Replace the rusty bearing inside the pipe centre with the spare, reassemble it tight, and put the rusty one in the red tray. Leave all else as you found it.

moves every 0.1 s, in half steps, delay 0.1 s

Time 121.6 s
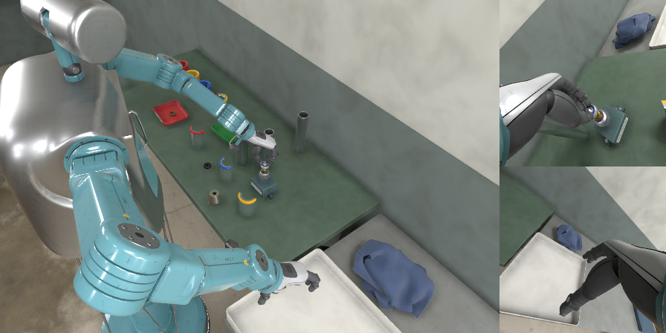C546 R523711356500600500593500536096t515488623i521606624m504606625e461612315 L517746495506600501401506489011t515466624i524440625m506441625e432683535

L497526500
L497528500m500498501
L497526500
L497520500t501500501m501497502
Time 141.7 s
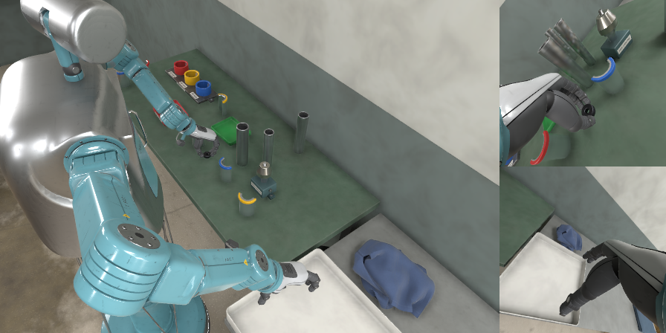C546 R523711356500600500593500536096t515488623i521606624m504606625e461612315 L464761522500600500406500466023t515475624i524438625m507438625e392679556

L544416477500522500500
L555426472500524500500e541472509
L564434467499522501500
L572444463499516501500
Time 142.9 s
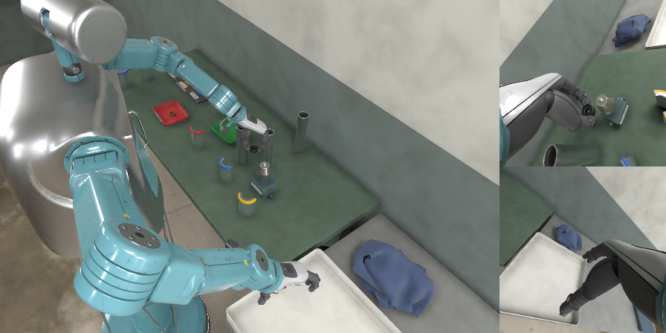C546 R524711356500600500593500536096t515488623i521606624m504606625e461612315 L509734499499600500401499489023t515475624i524438625m507438625e429673546

L541522480
L519520491
L504514499
L500510500
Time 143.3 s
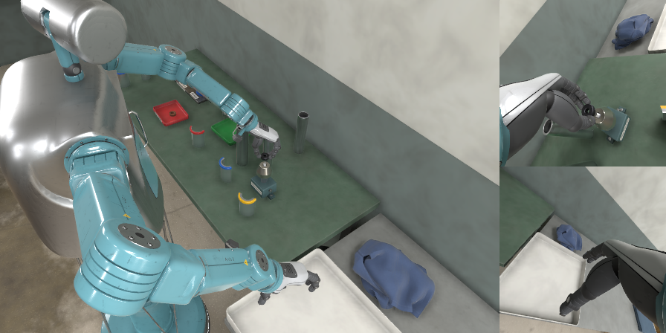C546 R524711356500600500593500536096t515488623i521606624m504606625e461612315 L517738495500600500401500489023t515475624i524438625m507438625e436676538

L500508500
hold
hold
hold
L501514501
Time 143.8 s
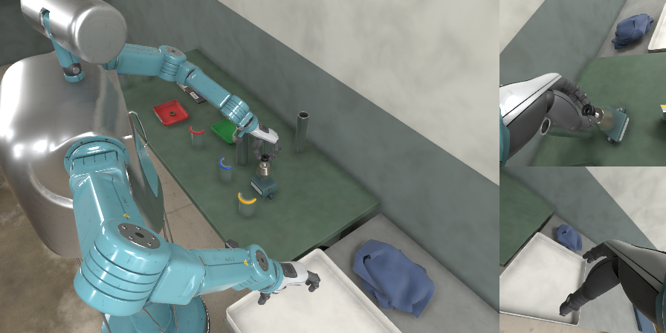C546 R524711356500600500593500536096t515488623i521606624m504606625e461612315 L517740495500600500401500489023t515475624i524438625m507438625e436677537

L504526499
L504524499
L503512500
L500508500
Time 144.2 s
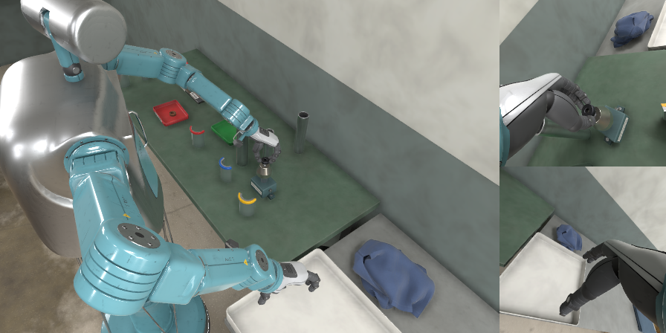C546 R524711356500600500593500536096t515488623i521606624m504606625e461612315 L518744495500600500401500489023t515475624i524438625m507438625e436678536

L499508499
L497508500
L496506501500506500500
L496502501500532500500e496482517
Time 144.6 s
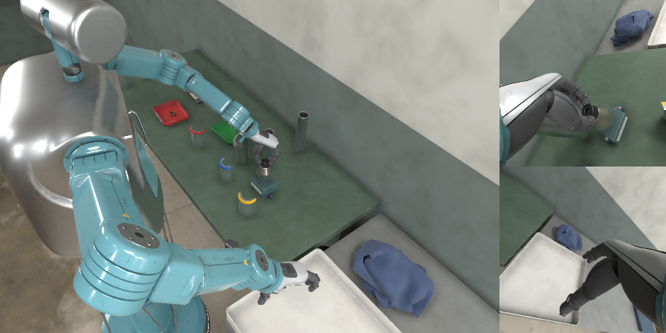C546 R523711356500600500593500536096t515488623i521606624m504606625e461612315 L517745495500600500401500489022t515476624i524438625m507438625e436679535

L496504498500558500500
L494504500500572500500
L496502501500570500500
L499502501500546500500
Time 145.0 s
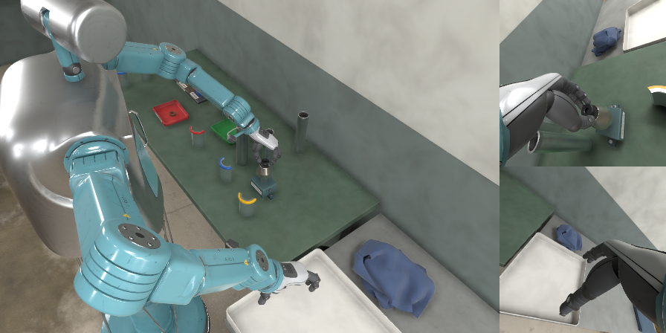C546 R524711357500600500593500536096t515488623i521606624m504606625e461613315 L517745495500600500405500531022t515475624i524437625m507437625e437672539

hold
hold
hold
L499502501501502501500t501491498i499506498m499506498
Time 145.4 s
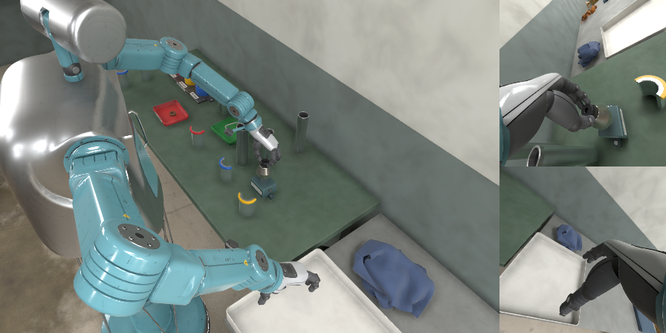C546 R523711356500600500593500536096t515488623i521606624m504606625e461613315 L517745495501600500410501544022t515475624i524437625m507437625e437671539

L499502501501504501500t500496499i500502499m500502499
Lt500501500i500499500m500499500
L499502501499496501500t500501500i500499500
L497504500499472501500t500502500i500498500m500498500e489522499
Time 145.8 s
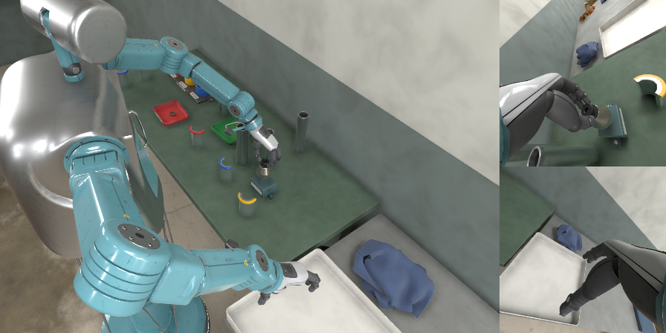C546 R523711356500600500593500536096t515488623i521606624m504606625e461612315 L517745495500600500410500544025t515476624i525436625m506435625e437671539

L497504500500444500500t500503500i500498500m500498500
L499500501501424499500t500505500i500494500m500494500
L500496497501422499500t500504500i499491500m500493500
L493498477500450497500t500501500m500493499
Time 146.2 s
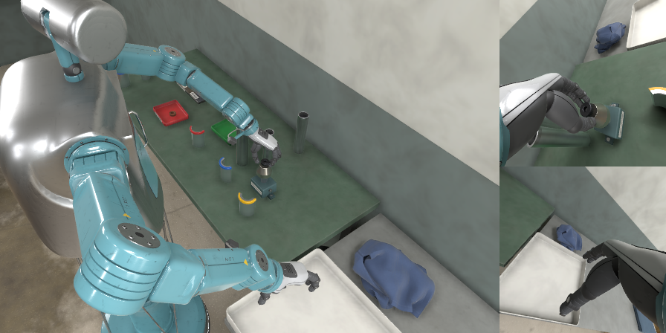C546 R523711356500600500593500536096t515488623i521606624m504606625e461612315 L516746495499600500400499504033t515479624i525431626m507431625e435677538

L490498456i499497500m500497500
L513500470500498500500
L537500499m500502500
L530500527i500501500m500501500
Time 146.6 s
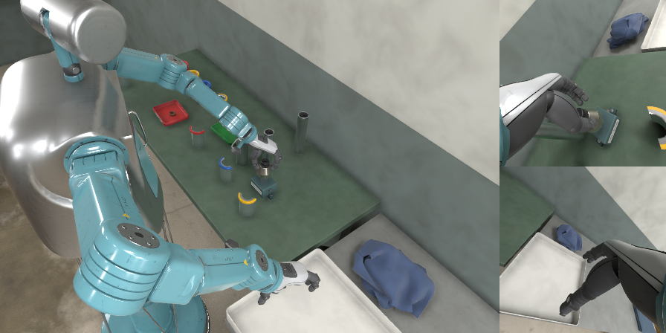C546 R523711356500600500593500536096t515488623i521606624m504606625e461612315 L518746489500600500401500489038t515480624i524426626m507426625e436682533

L508500542
L497500551
L493500555t497497500
L477500537t496494500e473492532
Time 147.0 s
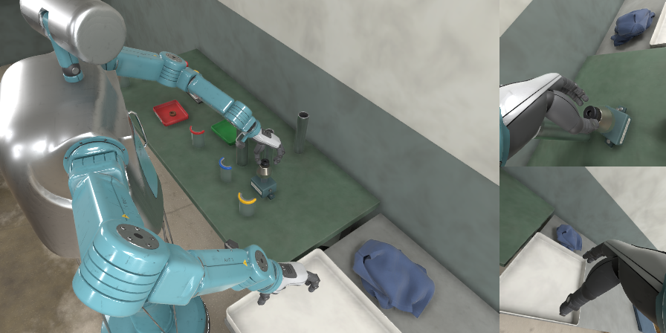C546 R523711356500600500593500536096t515488623i521606624m504606625e461612315 L519746499500600500401500489040t516482624i524427626m506427625e435680536

L457500509t499496500e468498531
L467500478t500499500e487504509
L491500454
L505500439
